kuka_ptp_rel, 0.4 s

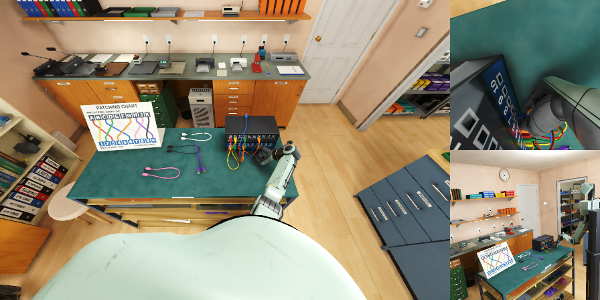R joints 3 30 64 46 -89 108, 713 174 914, 26 96 -13, -18 -8 -98, 1, tips 18 43 148, 22 72 151, 8 54 76, -14 52 67. Torso joints 703. Base. Head 30 52. Camera 95 37 1676, 53 31 -79, 50 -87 0

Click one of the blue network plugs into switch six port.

GRIP(10.6)
SET_thumb({thumb_x 1.3, thumb_y -8.7, thumb_z 0.3})
SET_index({index_x -0.6, index_y 6.8, index_z -0.1})
SET_middle({middle_x 0.1, middle_y -0.5, middle_z 4.5})
SET_ring({ring_x 0.0, ring_y -1.5, ring_z 5.7})
